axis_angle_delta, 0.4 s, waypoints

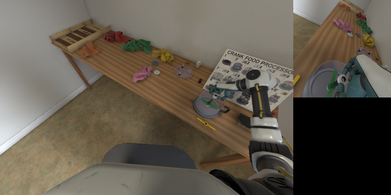R 476 -384 127, -11 9 -99, 69 72 -1, 11, tips 17 28 107, 18 64 108, 6 44 64, -10 43 57, -22 41 52. Base. Head 4 56. Camera 63 -1 687, 56 4 -83, 7 -100 0

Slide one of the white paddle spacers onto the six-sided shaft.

position: 0.0 0.0 -1.0; gripper: 0.0; thumb: 0.0 0.2 -0.2; index: 0.1 -0.5 -0.2; middle: 0.0 0.0 0.1; ring: 0.0 0.0 0.0; little: 0.1 -0.1 0.1
base: 0.0 0.0 0.0
